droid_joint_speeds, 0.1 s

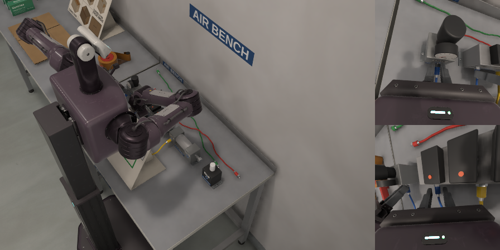R joints 80 -10 -119 93 -35 -32 6, 337 226 53, 27 48 -83, 0 -87 -50, 27. L joints 60 103 -117 125 1 -14 -90, 345 364 57, 58 -17 -80, 0 -98 21, 14. Torso joints 830. Base. Camera -245 -933 1513, 38 50 -78, 80 -60 1

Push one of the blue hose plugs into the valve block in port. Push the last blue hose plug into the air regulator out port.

[0.00, 0.01, 0.00, 0.00, 0.00, 0.00, 0.00, 0.76, 0.00, 0.02, 0.02, 0.02, -0.02, 0.00, 0.01, 1.00, 0.000, 0.000, 0.000, 0.00]
